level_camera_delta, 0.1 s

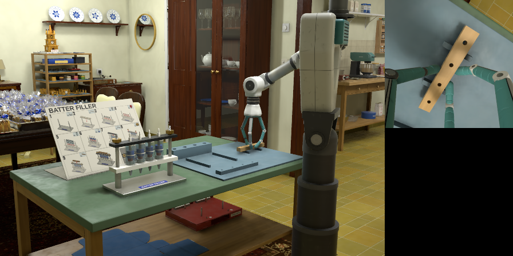R 284 473 2001, 0 100 0, 65 0 -76, 27, tips 0 -24 199, 15 10 199, -15 10 199. Base. Camera 507, 0 19 98, 100 0 0

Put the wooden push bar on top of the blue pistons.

R500499500500500500475t500512496i489492496m510493496 B500500500
